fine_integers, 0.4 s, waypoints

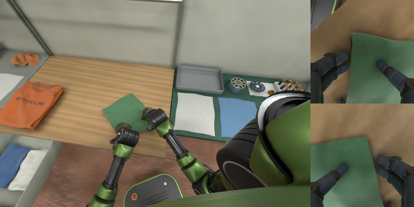R 466 -109 821, 10 10 -99, -99 -8 -10, 48, tips 0 -33 146, 12 33 146, -12 32 147. L 428 26 821, 13 -5 -99, 93 34 10, 47, tips 0 33 146, 12 -31 146, -12 -31 147. Base. Head -20 56. Camera 97 -24 1602, 52 -19 -83, -34 -94 0
46578,-10868,82077,-22179,20286,-96,4831,0,-3314,14560,1151,3252,14609,-1152,3202,14681,42784,2580,82054,17303,24592,510,4656,0,3258,14582,1151,-3093,14598,-1152,-3122,14663,0,0,0,-3496,9782

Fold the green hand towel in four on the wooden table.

47001,-10837,81879,-22180,20285,-93,1215,0,-1110,13984,1151,1478,14306,-1152,1372,14318,43161,2679,81886,17280,24544,660,1346,0,1077,14006,1151,-1465,14303,-1151,-1482,14299,12,6,3,-3480,9767
